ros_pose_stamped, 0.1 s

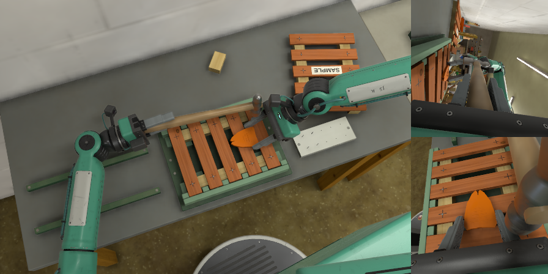R 468 -154 57, 10 70 -71, 99 -15 0, 54. L 578 38 137, -13 -99 8, 2 8 100, 32. Base. Camera 198 132 1060, 30 -16 -94, -45 -89 0
right_pose: {position: {x: 0.4679, y: -0.1541, z: 0.0568}, orientation: {x: -0.699, y: -0.603, z: -0.291, w: 0.251}}
right_gripper: {position: 0.0544}
left_pose: {position: {x: 0.5783, y: 0.0375, z: 0.1369}, orientation: {x: 0.678, y: -0.040, z: -0.051, w: 0.732}}
left_gripper: {position: 0.0318}
base: {forward: 0.0000, left: 0.0000, turn_left: 0.000}

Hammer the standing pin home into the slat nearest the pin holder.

right_pose: {position: {x: 0.4683, y: -0.1565, z: 0.0649}, orientation: {x: -0.697, y: -0.608, z: -0.287, w: 0.249}}
right_gripper: {position: 0.0445}
left_pose: {position: {x: 0.5772, y: 0.0342, z: 0.1373}, orientation: {x: 0.671, y: -0.037, z: -0.052, w: 0.739}}
left_gripper: {position: 0.0003}
base: {forward: 0.0001, left: 0.0001, turn_left: 0.000}
